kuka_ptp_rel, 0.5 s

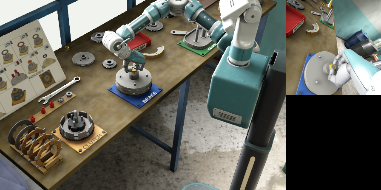R joints 109 18 -120 86 -64 105 7, 496 -99 955, 0 0 -100, -63 -78 0, 6, tips 18 31 107, 18 61 108, 7 45 63, -10 42 56, -22 41 51. Torso joints 663. Base. Camera -76 1145 2044, 29 -69 -67, -91 -42 3

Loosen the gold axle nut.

PTP_REL {A1 5.80, A2 6.21, A3 -1.63, A4 23.38, A5 -29.17, A6 -11.64, A7 -37.90}
GRIP(0.0)
